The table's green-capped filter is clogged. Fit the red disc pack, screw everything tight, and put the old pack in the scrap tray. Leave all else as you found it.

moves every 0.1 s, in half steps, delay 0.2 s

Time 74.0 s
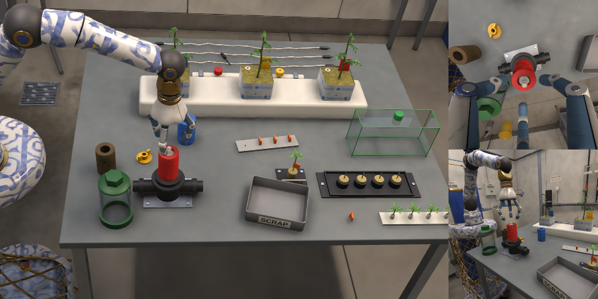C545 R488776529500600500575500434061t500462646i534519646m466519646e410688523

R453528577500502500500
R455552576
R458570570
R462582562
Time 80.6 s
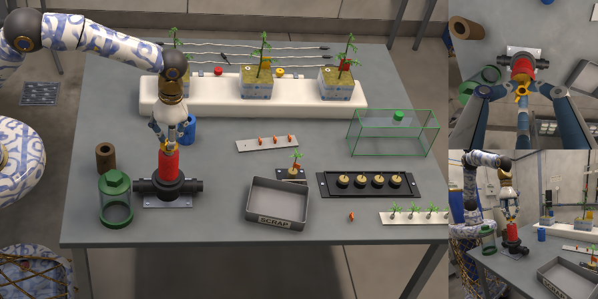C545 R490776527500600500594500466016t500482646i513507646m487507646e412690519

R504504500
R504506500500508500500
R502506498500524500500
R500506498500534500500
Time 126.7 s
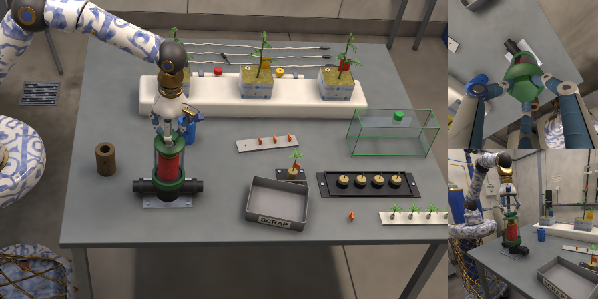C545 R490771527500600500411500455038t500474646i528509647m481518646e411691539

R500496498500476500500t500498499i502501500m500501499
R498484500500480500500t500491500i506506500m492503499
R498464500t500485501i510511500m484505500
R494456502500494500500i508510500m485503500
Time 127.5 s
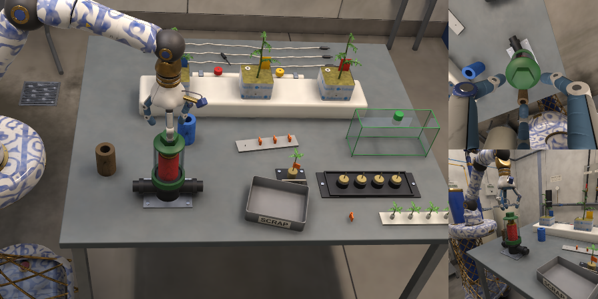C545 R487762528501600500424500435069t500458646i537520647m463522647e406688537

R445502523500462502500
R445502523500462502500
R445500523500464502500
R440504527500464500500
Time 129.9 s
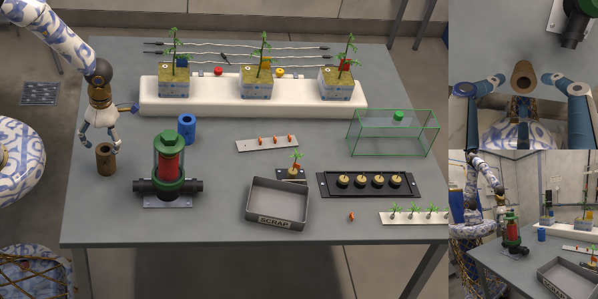C545 R443803546500600500473500404069t500458646i537521647m463522647e389680538

R498534498
R500528498
R500516500
hold
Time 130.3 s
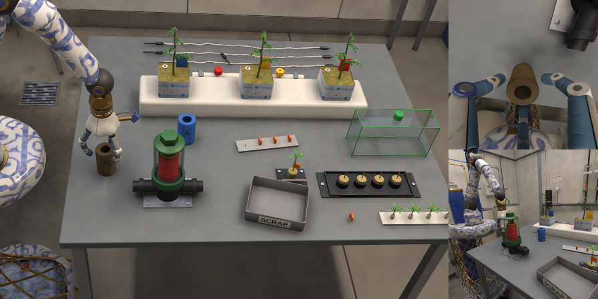C545 R443811546500600500473500404069t500458646i537521647m463522647e394682540

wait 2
Rt500502500i498499500m502499500
Rt500504500i496498500m504497500
Rt500504500m504497500
Rt500504500i496497500m504497500
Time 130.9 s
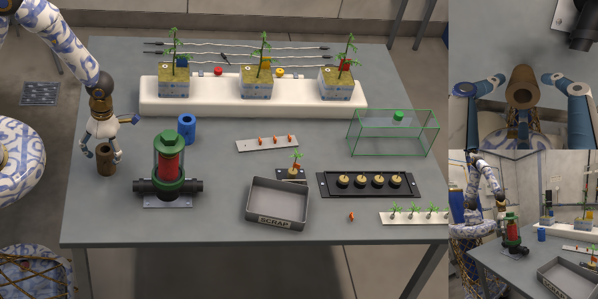C545 R443811546500600500473500404067t500459646i536521647m464521647e395682541

Rt500504500i496497500m504498500
Rt500504500i496497500m505498500
Rt500504500i495498500m505498500
Rt500504500i495498500m504498500
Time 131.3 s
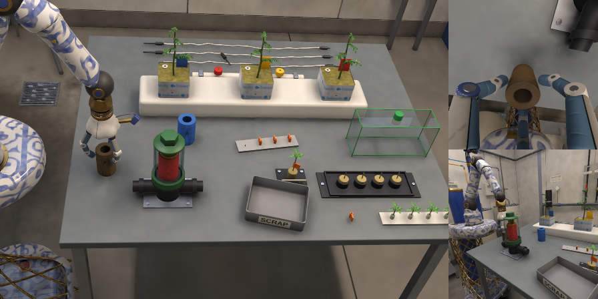C545 R443811546500600500473500404056t500464646i531518647m469518647e395682541

Rt500504500i496498500m504497500
Rt500501500i499500500m500499500
Rt500511496i485491494m515491494
Rt500523490i471483484m529483484
R500496500t500531485i462478475m538478475
R500480498
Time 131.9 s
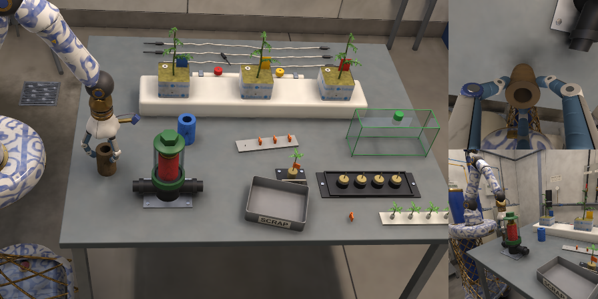C545 R443811546500600500473500404046t500469646i526515646m473515646e395682541

R498460498i464479476
R496440492
R495428486i465478476
R493432480
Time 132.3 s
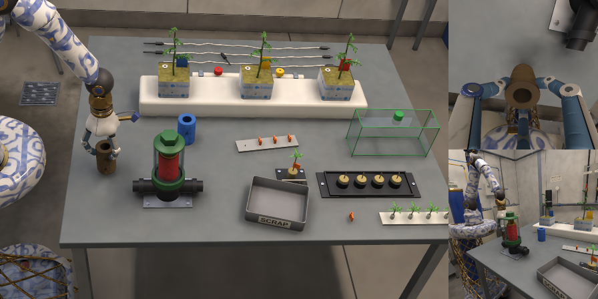C545 R443806546500600500474500404044t500469646i525515646m474515646e389680538

R493446478
R495462480
R495476484
R496488492
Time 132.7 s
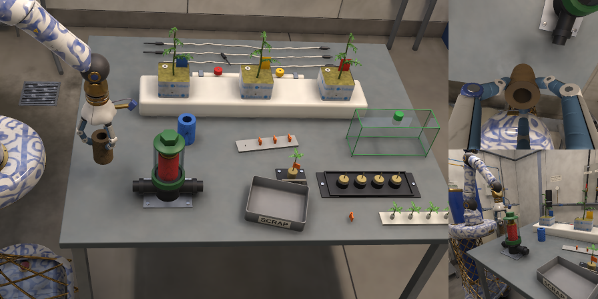C545 R441793541500600500474500404044t500469646i525515646m475515646e380676531

hold
hold
hold
B499499501
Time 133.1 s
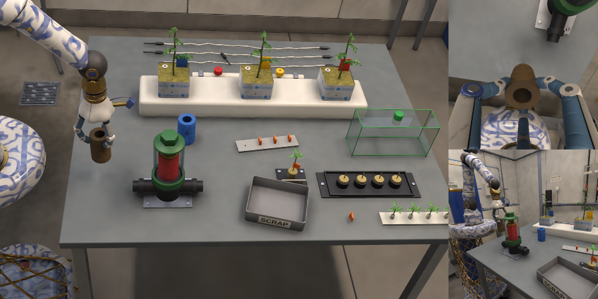C545 R441790540500600500473500404044t500469646i525515646m475515646e379676530

B498496503
B496492507
B493488511
B491483515
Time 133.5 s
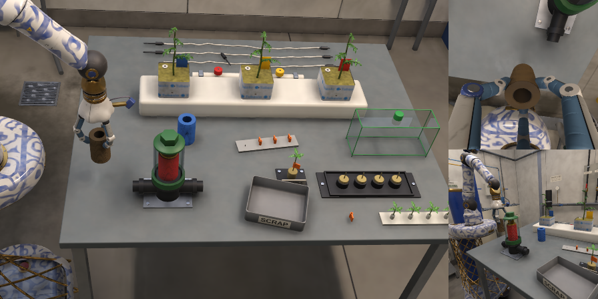C545 R440791539500600500475500403044t500469646i525515646m475515646e378676528

B489479519
B487475522
B484471525
Rm535478476 B483468528
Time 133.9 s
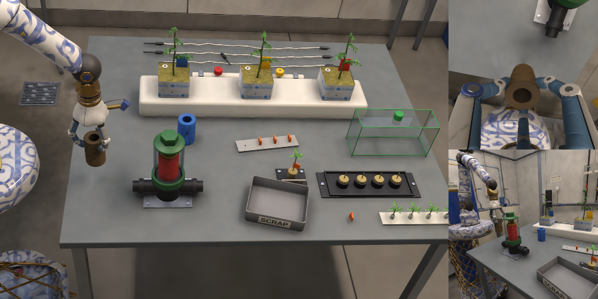C545 R437791535500600500480500402044t500469646i525515646m475515646e375676521

B481465532
B480462534
B479459536
B478457538
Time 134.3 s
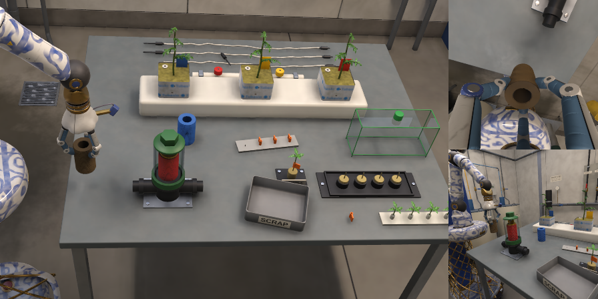C545 R430791527500600500489500401044t500469646i525515646m475515646e370676508

B477455540
B476453541
Ri466477476 B475452542
B476453541
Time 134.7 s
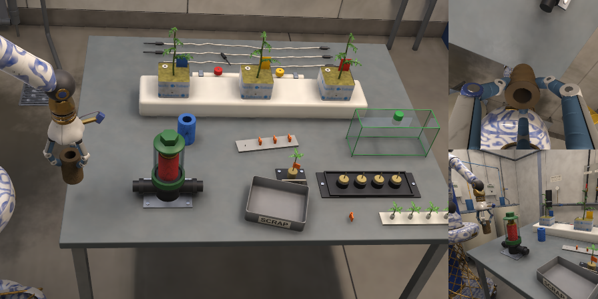C545 R423791516500600500500500400044t500469646i525515646m475515646e366676490

B476452542
B475451543
B475452542
B476454541
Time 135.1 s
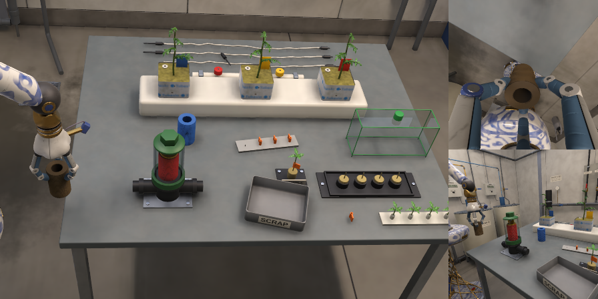C545 R417791503500600500513500401044t500469646i525515646m475515646e364676470

B477455539
B478457538
B479459536
B480461534
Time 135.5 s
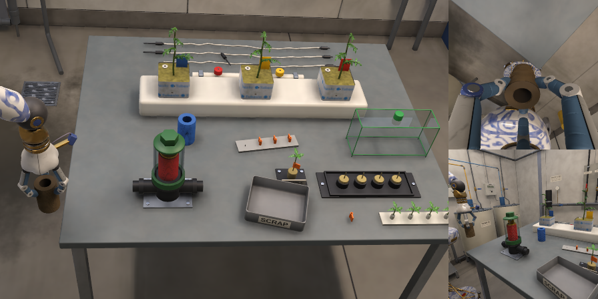C545 R413791490500600500524500403044t500469646i525515646m475515646e364676451

R500500502m534477477 B481464532
B483467529
B484471526
B486475522
